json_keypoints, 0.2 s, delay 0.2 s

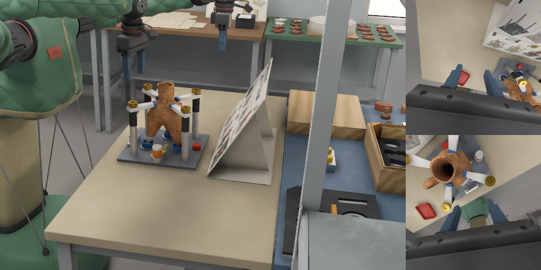R 550 -220 261, 0 1 -100, -19 -98 -1, 60. L 733 129 283, 0 0 -100, 16 -99 0, 50. Camera 1191 -1593 752, -26 87 -42, 95 30 3
{"right": {"points": [549.1, -221.0, 381.1, 557.0, -181.0, 261.4, 542.1, -259.7, 260.9]}, "left": {"points": [733.0, 128.2, 403.2, 738.5, 94.0, 283.1, 727.1, 163.1, 283.2]}}

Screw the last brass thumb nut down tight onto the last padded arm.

{"right": {"points": [550.4, -341.0, 390.5, 558.1, -301.9, 270.4, 543.1, -380.6, 270.5]}, "left": {"points": [733.8, 127.7, 402.7, 739.2, 93.4, 282.6, 727.8, 162.6, 282.8]}}
